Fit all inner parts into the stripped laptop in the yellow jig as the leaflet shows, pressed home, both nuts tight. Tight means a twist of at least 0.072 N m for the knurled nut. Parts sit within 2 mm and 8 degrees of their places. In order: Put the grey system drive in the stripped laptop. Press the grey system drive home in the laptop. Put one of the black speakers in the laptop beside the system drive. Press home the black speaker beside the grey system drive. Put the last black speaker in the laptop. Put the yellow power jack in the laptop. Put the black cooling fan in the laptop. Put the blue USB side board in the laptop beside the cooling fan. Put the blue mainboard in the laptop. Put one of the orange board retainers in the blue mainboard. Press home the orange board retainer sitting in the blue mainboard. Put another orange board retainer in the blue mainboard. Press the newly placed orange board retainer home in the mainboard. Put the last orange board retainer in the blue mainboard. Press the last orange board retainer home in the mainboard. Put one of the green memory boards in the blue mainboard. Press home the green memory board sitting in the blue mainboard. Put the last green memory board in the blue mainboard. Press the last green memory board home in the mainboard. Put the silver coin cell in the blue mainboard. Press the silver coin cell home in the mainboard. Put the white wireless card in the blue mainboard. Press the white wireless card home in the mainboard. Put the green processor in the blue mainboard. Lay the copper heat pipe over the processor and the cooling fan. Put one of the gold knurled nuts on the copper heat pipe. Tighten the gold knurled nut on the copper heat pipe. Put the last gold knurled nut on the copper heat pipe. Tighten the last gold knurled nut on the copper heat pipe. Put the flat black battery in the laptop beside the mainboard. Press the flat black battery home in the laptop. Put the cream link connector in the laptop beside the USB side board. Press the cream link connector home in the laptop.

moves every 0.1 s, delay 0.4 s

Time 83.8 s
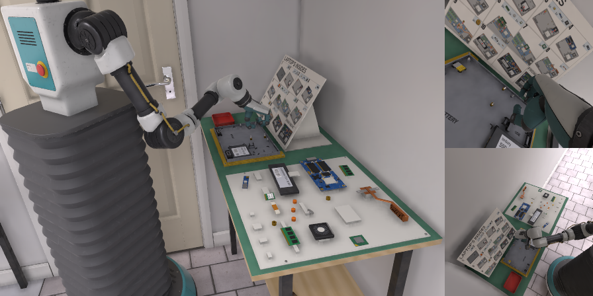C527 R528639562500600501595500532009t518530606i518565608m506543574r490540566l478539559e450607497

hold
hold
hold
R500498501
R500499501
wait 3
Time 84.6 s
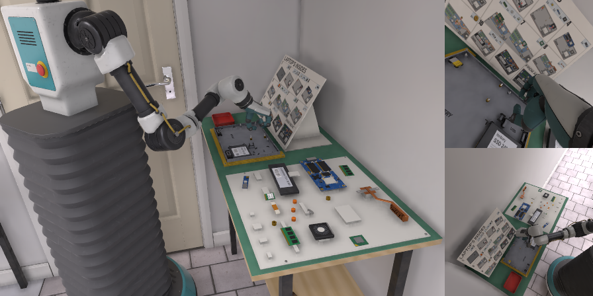C527 R528639561500600501594500533009t518530606i518565608m506543574r490540566l478539559e451607495

Rt500499501i499501502m500500501
Rt500493509i499509511m499501512
Rt501479517i500525517m498510532
Rt499466516i505535513m498538547
Rt498469509i506529505m501560538
Rt497479501i506514500m502547519
Rt498490498i503506499m502529503
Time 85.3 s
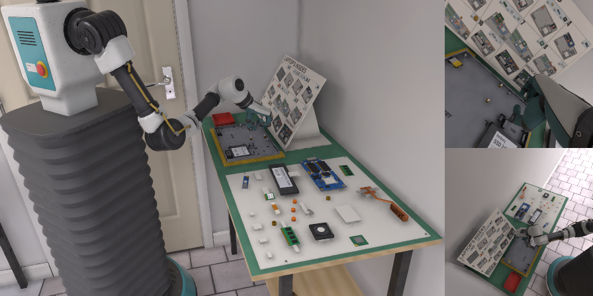C527 R528639561500600501594500533016t518526612i517570616m506543581r490540566l478539559e451607495

Rm501511499
hold
hold
Rm500501500
hold
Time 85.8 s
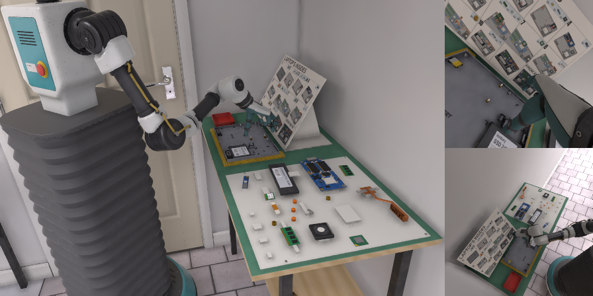C527 R528639561500600501594500533096t516490624i523604625m506602626r490540566l478539559e451607495

B497497492
B491491476
B483485459
B477481446
B474478437
B473476434
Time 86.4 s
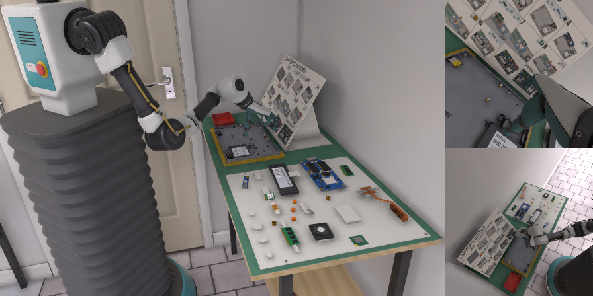C527 R529639558500600500595500532096t516488623i523605625m507606625r490540566l478539559e451607490

B474478437
B477481445
B484486459
B490491475
hold
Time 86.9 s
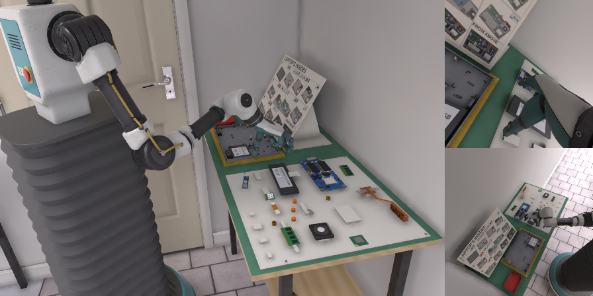C527 R535639507500600501599500510096t515488623i523605625m507606625r490540566l478539559e443607458

hold
hold
hold
hold
R499498498
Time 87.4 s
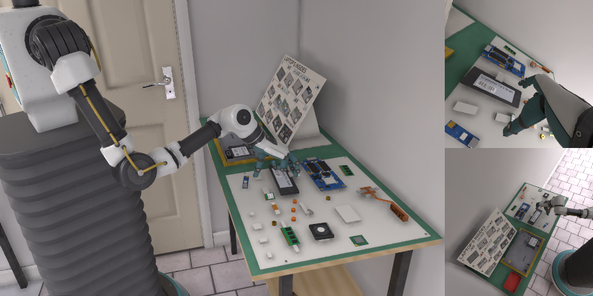C527 R533639483501600501600499500096t515488623i523605625m506606625r490540566l478539559e439607447

hold
hold
hold
hold
hold
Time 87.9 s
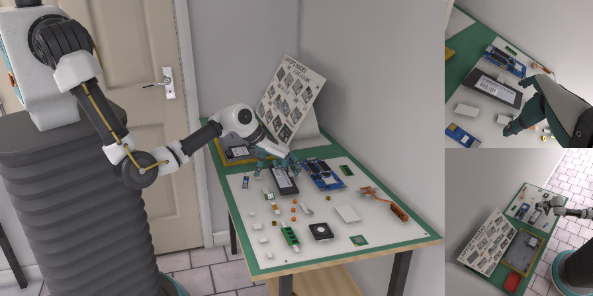C527 R534639483500600501600500500096t515488623i523605625m506606625r490540566l478539559e439607447

hold
hold
hold
hold
hold
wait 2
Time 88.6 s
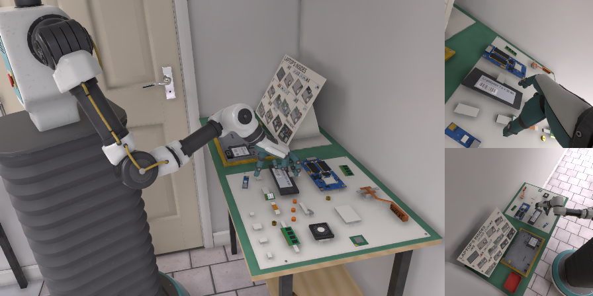C527 R534639483500600500600500500096t515488623i524605625m506606625r490540566l478539559e439607447

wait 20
R501498494t500508501i500495501m500495500
R505499486500499500500t500516501i500488501m500488500
R510499473500498500500t500515501m500488500
R514499461500497500500t499512500m500488500
R518499450500497500500i500493499m500488500
R522498443500496500500i500500499m500498500
R523498440500496500500t500508500i500499500m500499500r500500499
R522498441500496500500t500503500i500497500m500496500r500499500
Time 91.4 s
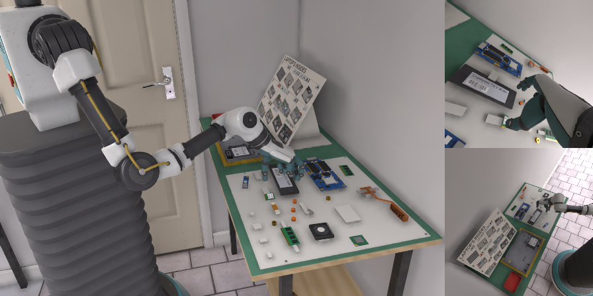C527 R538639472500600500600500503074t515504624i523592626m506593625r490540566l478539559e443603435

R520498446500497500500m500495500r500500501
R518499453500497499500m500495500r500500501
R512504465i500501500m500499500
R508508476499499500500t500505500i500499500m500498500r500500499
R504510488499499500500t501500500i500497500m500499500
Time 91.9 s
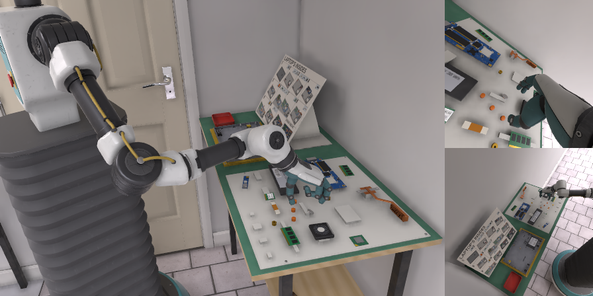C527 R552640442499600501600501510060t515511624i523587626m506585625r490540566l478539559e451585411

R501509498t500503500i500498500m500498500
R499505501t500497500i500498500m500501500
Rt500498500m500501500
Rm500501500
hold
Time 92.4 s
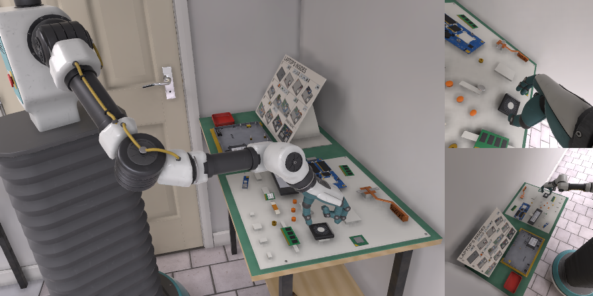C527 R556644430500600500599500512056t515512624i523584626m506583625r490540566l478539559e454582410

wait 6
R499502501
R499506501
R499509501
R500509500
R500507501500499499500
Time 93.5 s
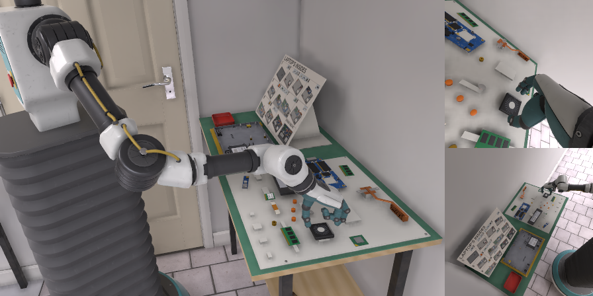C527 R556645430500600500599500512058t515511624i523584626m506583625r490540566l478539559e454583411

R499505501
hold
hold
Rt500506500i500494500m500494500
Rt500511500i500488500m500488500
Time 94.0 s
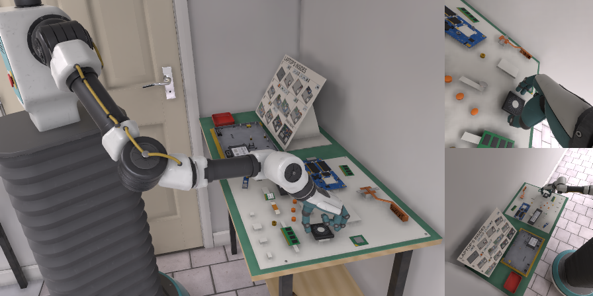C527 R556650430500600500599499513058t515511624i523584626m506583625r490540566l479539559e454586414

Rt500501500i501500500m500499500
Rt500505499i500499499m500499499
Rt501511498i500498499m500498498r500500497l501501498
Rt501516498i499493499m500493498
Rm500493499r500500497l501500497
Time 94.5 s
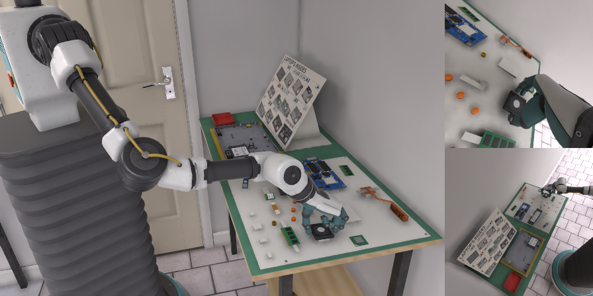C527 R556650430501600500599499513047t515515625i523577626m506577626r490540566l478539559e453586414

Ri499492499m500492499r500500497l500500498
Rl500500498
Rr500500497l500500498
Rr500500497l500501498
hold
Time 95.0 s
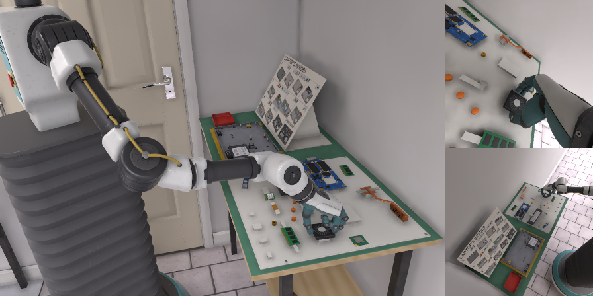C527 R556651430501600500599499513046t515518624i523579625m507578625r490540563l479540557e453586414

Rt500514498r500501497l500501498
hold
hold
R499491500r500501499l500501498
R499483502
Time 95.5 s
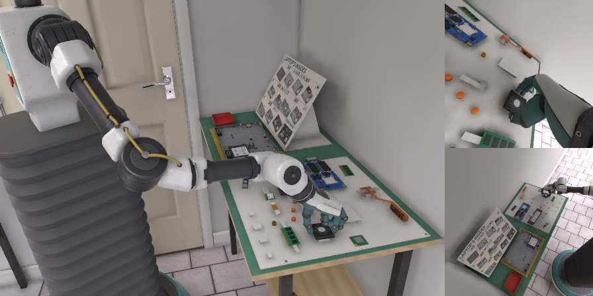C527 R556651430501600500599499513045t515517624i523578625m507578625r490540558l478541553e453586414

R498474507
R497470516r499502499
R495476534
R493487551
R492494563
R492497568500501501500
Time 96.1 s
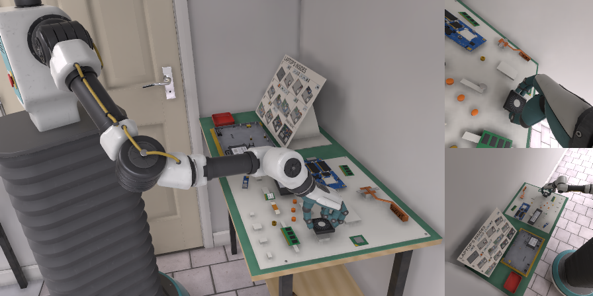C527 R556643432501600500599499513045t515517624i523578625m507578625r490541556l478542551e453582410

R492498569
R492498569
R491499569
R491499568
R491498569
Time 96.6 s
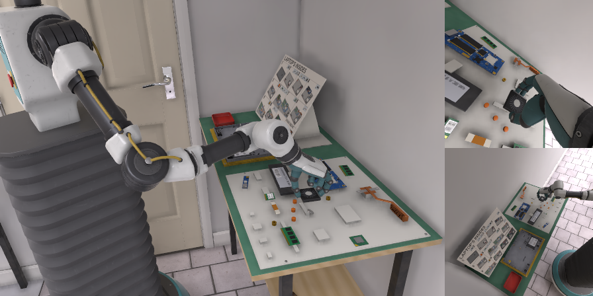C527 R551638461500600500599500512045t515517624i523578625m507578625r490543556l478542551e452597431

R491498569
R491498564
R491498559
R493498549
R494498539
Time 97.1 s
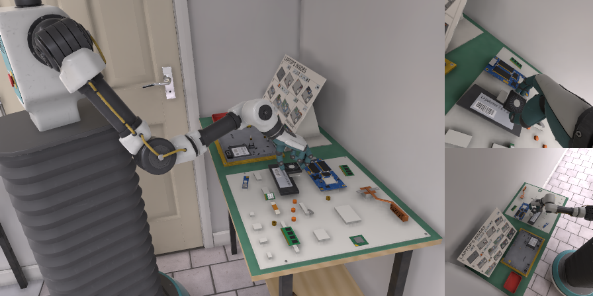C527 R546638498500600500599500512045t515517624i523578625m507578625r490543556l478542551e449603466

R496498526
R497498515
R498498507
hold
hold
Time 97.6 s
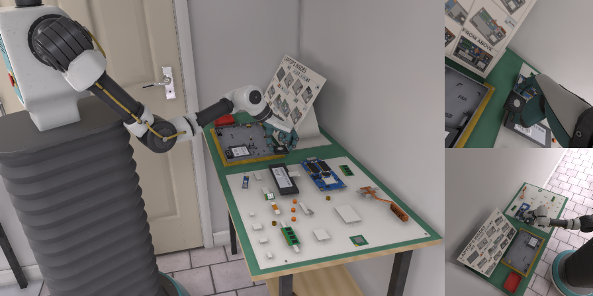C527 R542638525500600500599500512045t515517624i523578625m507578625r490543556l478542551e447599486

hold
hold
hold
R498498499
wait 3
B500504504
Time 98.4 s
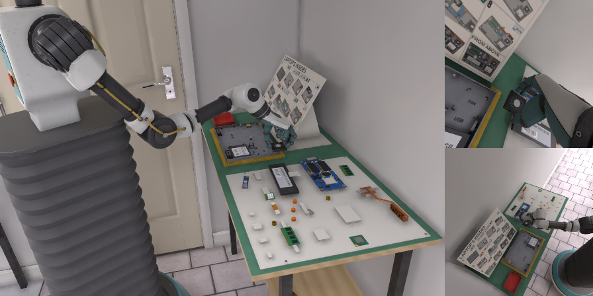C527 R542638527500600500599500512045t515517624i523578625m507578625r490543556l478542551e447598487

B499515514
Rt502514498i500494500m499493499 B499527525
B499530528
B499523521
hold
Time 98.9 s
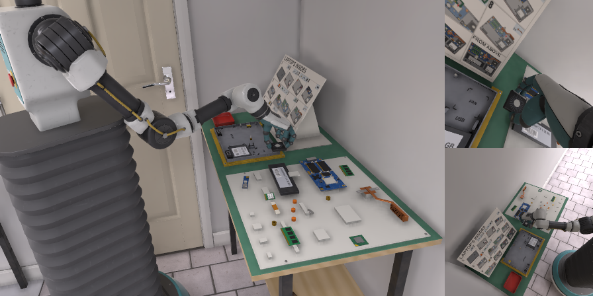C527 R540638531499600501599500514045t515517624i523578625m507578625r490543556l478542551e445598490

R504500492501501500500
hold
hold
hold
Rt500514497i500493499
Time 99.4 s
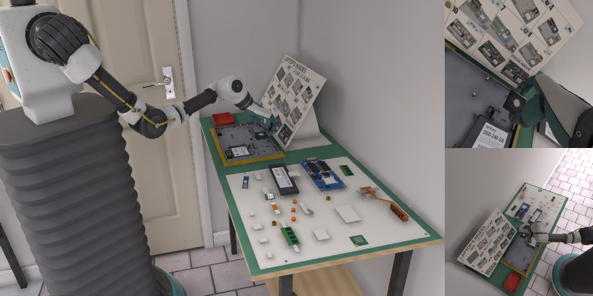C527 R530638550500600500598500519045t516518624i524578626m506578625r490543556l478542551e439598501

hold
hold
hold
hold
hold
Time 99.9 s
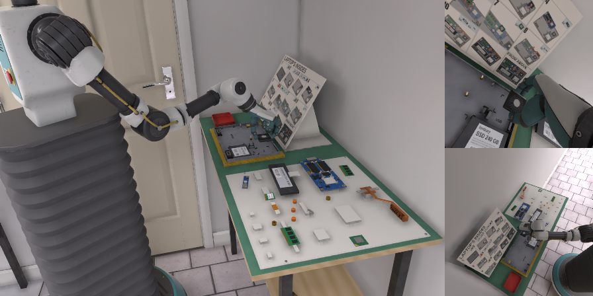C527 R531638548500600500598500519045t515518624i524578625m506578625r490543556l478542551e439598501

R498498501
hold
hold
hold
hold
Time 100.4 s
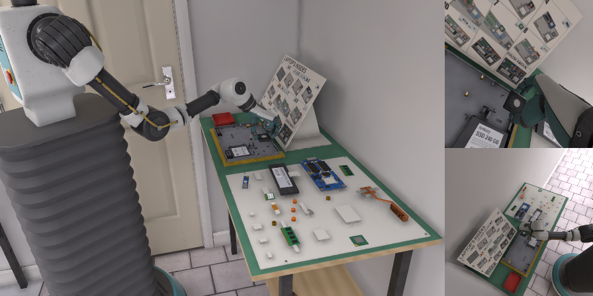C527 R531638548500600501598500519045t515518624i524578625m506578625r490543556l478542551e439598501

R499504500
R498511500499500499500
R497517501
R497519502499499499500
R498516501499499499500
R498511500499500499500
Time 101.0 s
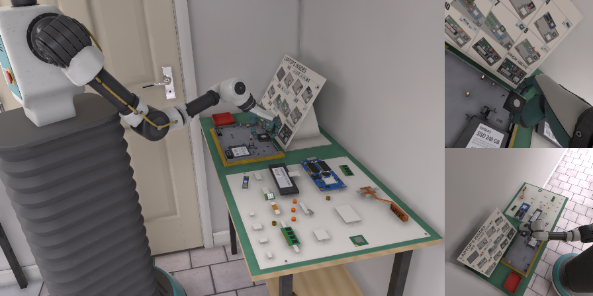C527 R531640548500600500598500519045t515518624i524578625m506578625r490543556l478542551e439599501

R498505500
hold
hold
hold
hold
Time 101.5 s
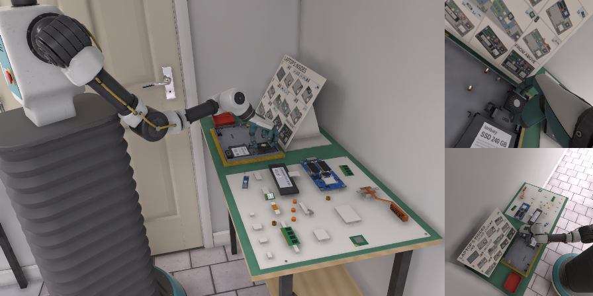C527 R530649548501600498598499519045t515518624i524578625m506578625r490543556l478542551e438599501

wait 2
R499500499
R500502499500501500500
R499503499
R499502500
hold
Rt500510499i499495500m500494499
Rt500503500i500498500m500498500
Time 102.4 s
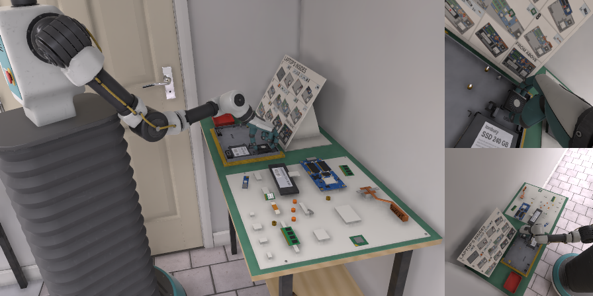C527 R531650548501600498598499518045t515518624i524578625m506578625r490543556l478542551e438599501

Rt500499500i500501500m500501500
Rt500497500i500503500m500503500
Rt500496500i500505500m500505500
hold
Rt500497500i500502500m500502500r500498502l500499502
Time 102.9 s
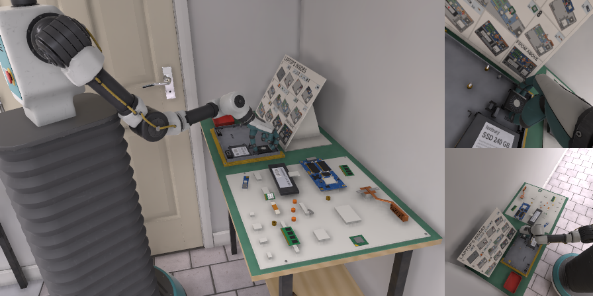C527 R531651548502600499598499518047t515516624i524579626m506578626r490543556l478542551e438599501

Rr500499504l500499503
Ri500499500r501497505l501498506
Rr500499506l501499504
Rr500500504
Rr500500504l500500502
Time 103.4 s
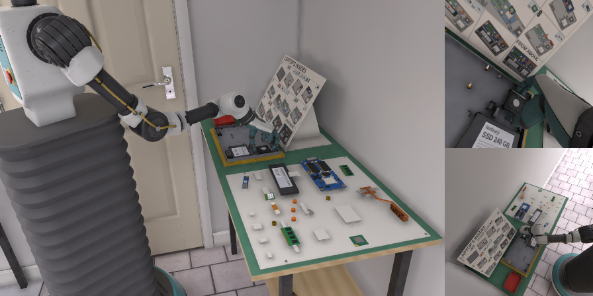C527 R531651548501600498598499518056t515512624i524583626m506583626r490541558l478541552e438599501

Rr500500502
Rr500500502l500500502
Rr500500502
hold
hold
Rl501499501
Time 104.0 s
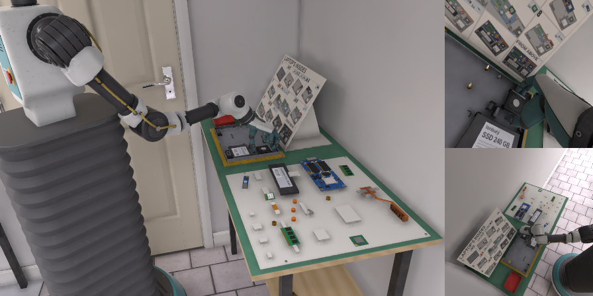C527 R531651548501600499598499518056t515512624i524582626m506583626r490540566l478540558e438599501

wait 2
R499492500
R499484500
R499476500
R499472500
R499478501501500501500
R499487501501500502500
R499494500
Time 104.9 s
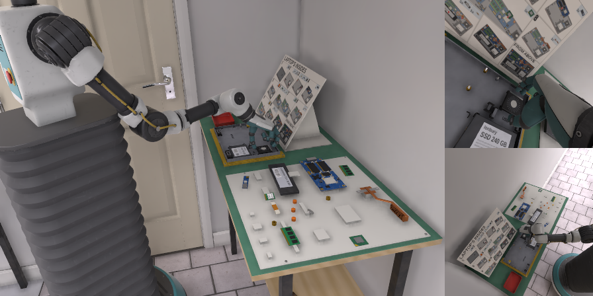C527 R531645548502600499598499518056t515512624i524582626m506583626r490540566l479539559e438599501

hold
hold
Rt500499500i499501500m500499499
Rt500494501i498507501m499488496
Rt500486501i495515500m499470480
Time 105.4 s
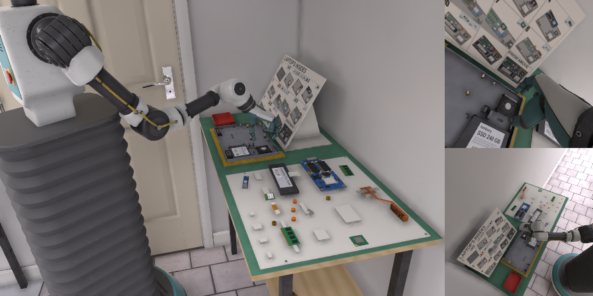C527 R531639548500600499598500518056t515512624i524582626m506583626r490540566l479539559e439598501

Rt500480499i494520498m500465462
Rt500482498i493516497m501474459
hold
Ri498503499
Rm500499494
Rm500500495
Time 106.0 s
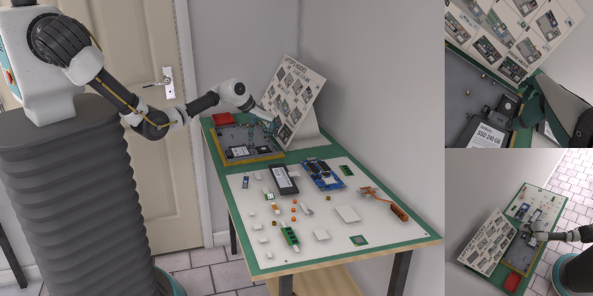C527 R531639548500600499598500518067t515492624i517603625m505546590r490540566l479539559e439598501

hold
hold
R496498494501501500500t500506501i500494501
R493499486501502499500t501516501i500482498
R488501474500504499500t500516500i499483497
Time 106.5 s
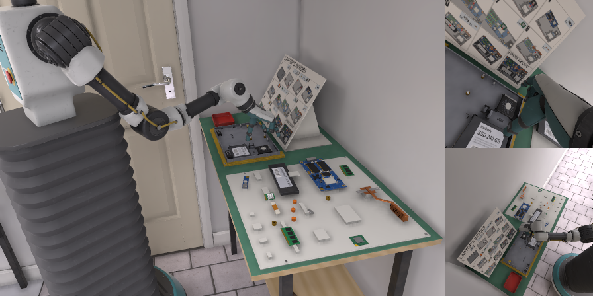C527 R531639548500600499598500518072t515488623i515605624m506543575r490540566l479539559e439598501

R483502463500507499500t500513495i500485489
R478503452500509499500t500510489i501487485
R475504446500510499500t501511484i502489488
R474504443499511498500t501510487i502490493
R474504443499511498500t501513492i501491498
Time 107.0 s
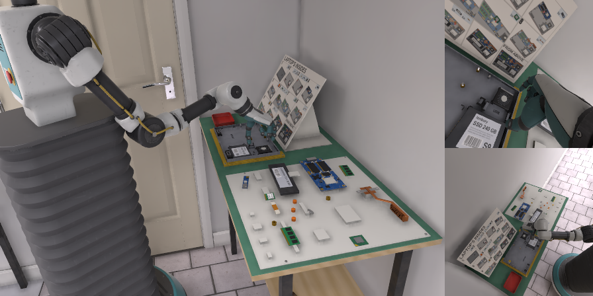C527 R527640538501600500599499512045t515505623i515586620m506543574r490540566l479539559e434604493

R477503449499510499500i500494499
R480504455500508499500t500505499i500495500
R485509467500506499500
R490513479499504500500
R494513490t500501500
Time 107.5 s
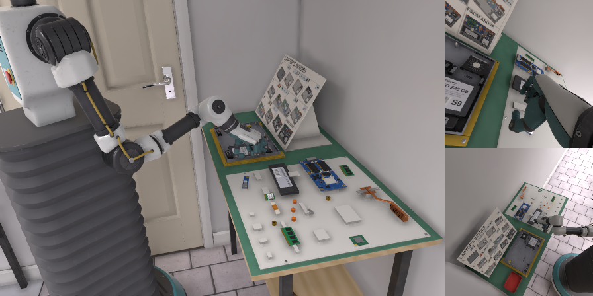C527 R515643508504600500600496493019t517522607i517569607m506543574r490540566l479539559e421611468

R498511498500501500500t500502500
R499506501t501503500
Rt500500499i500498500
Rt501502499i501496499m500500498r500500498l500500499
Rt500501500i500499500m500501500r500500499l500500501
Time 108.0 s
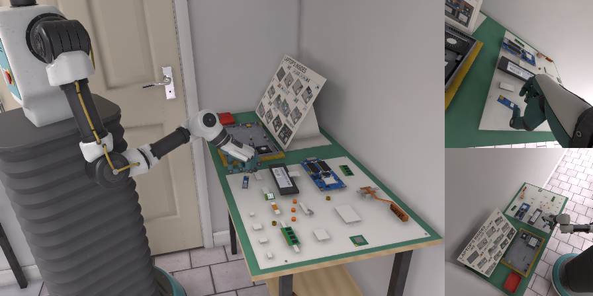C527 R511649497505600500599495486016t517524607i517567608m506543574r490540566l479539559e416611457

Ri500501500
Rt500501501m500500501r500500501l500500501
hold
hold
hold
hold
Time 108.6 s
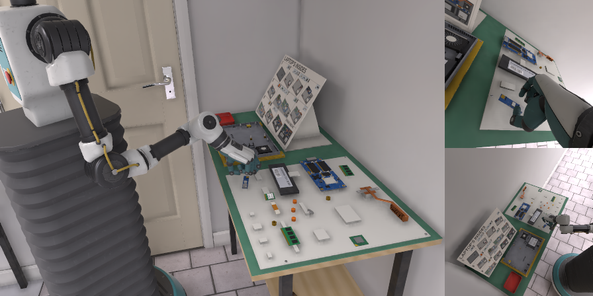C527 R510650497505600500599495486013t517527607i518566608m506544574r490540566l479539560e416611457

R500499501
R501499502
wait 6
R499504500
R498510499
R498514499499500500500
R499514500
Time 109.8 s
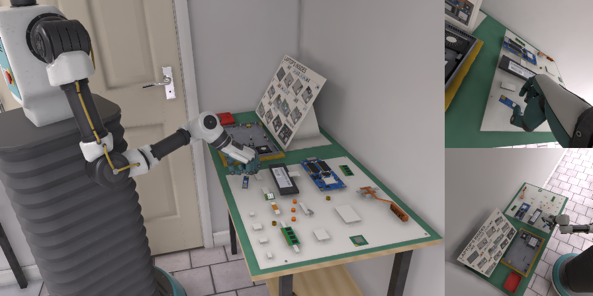C527 R511650497505600500599495486012t517528607i518566608m506543574r490540566l479539560e417611458

R500511501
R500507501
R500503501
hold
Rt500499500
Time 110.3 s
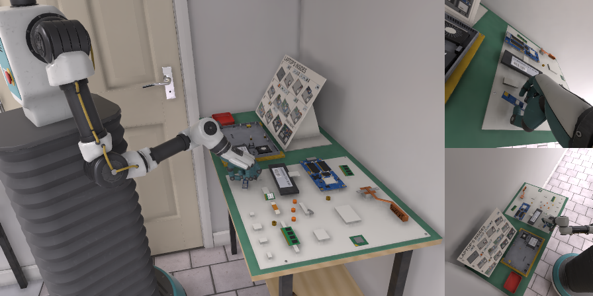C527 R510656497505600499599495486012t517528607i518566608m506543574r490540566l479539560e415612458

Rt500505500i500495500
hold
Rt501504501
Rt501502501i501495500
Ri501495500
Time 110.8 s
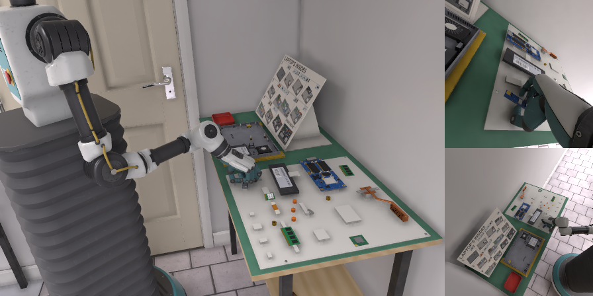C527 R511657497505600499599495486011t517528606i517565608m506543574r490540566l479539560e415612458

Rt500497500i500499499
Rt500500499i500497498m500500498r500500498l500500498
Rt500502499m500500497r500500497l501500497
Rt501503499i501496499m500500497
Rm500500497r500500497l501501497
Rm500500497r500500497
Rm500500497l500500498
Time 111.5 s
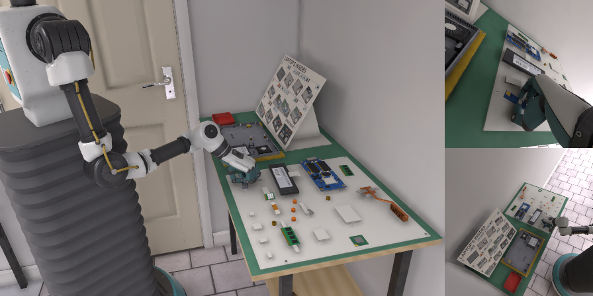C527 R511657497505600499599495486006t517531606i518561608m506543572r490540565l479539558e415612458

Rm500500497r500500497l500500498
hold
Rt500502499i500495498m500500497r500501498l500501498
hold
hold
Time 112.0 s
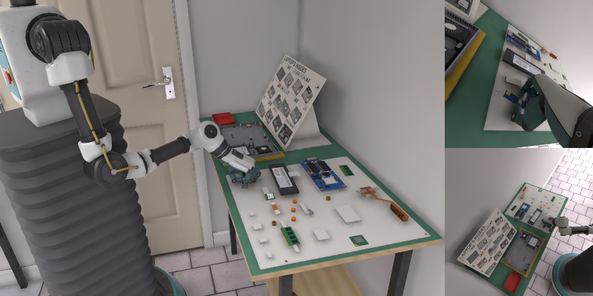C527 R511657497505600499599495486005t518532606i518561608m506543567r490540560l479540555e415612458

R499494500m500501499r499501499l500501499
R499486501
R501475505
R502469511500498500500
R506472525500495500500
R509482539500492500500
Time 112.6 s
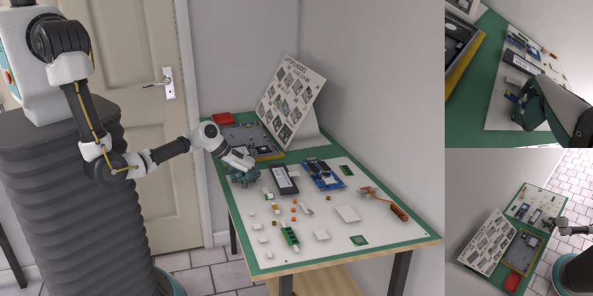C527 R510656497505600499599495486005t518532606i518561608m506544565r490541558l478541553e416612458

R513491552500490500500
R514497559501489500500
R515498560501489500500
R514499558501489500500
R512499550501490499500
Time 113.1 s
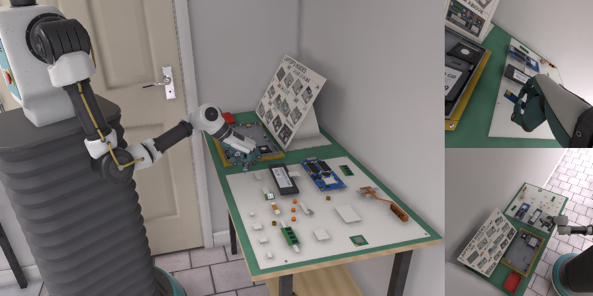C527 R513644510505600500600495495006t518532606i518561608m506544564r490541558l478541552e420611472

R510501541501491499500
R506508528501494500500
R503515517501497500500
R500515507
R499511502
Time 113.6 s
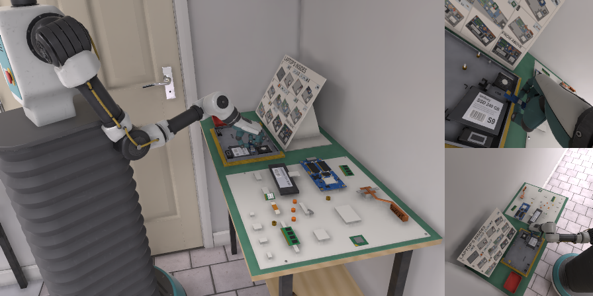C527 R520645539505600502599495514006t518532606i518561608m506544564r490541558l478541552e427606494

hold
R499500499
hold
hold
hold
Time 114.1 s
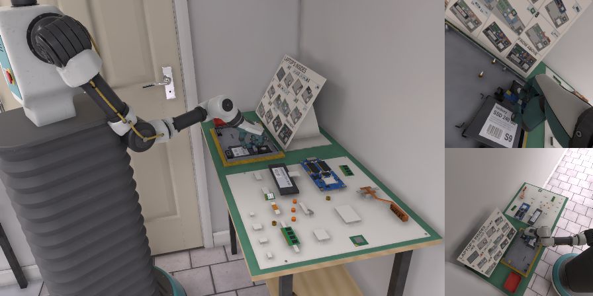C527 R522651546504600502598495519006t518532606i518561608m506544564r490541558l478541552e428605496

Rt499503498r500501499
hold
hold
hold
hold
R498498500
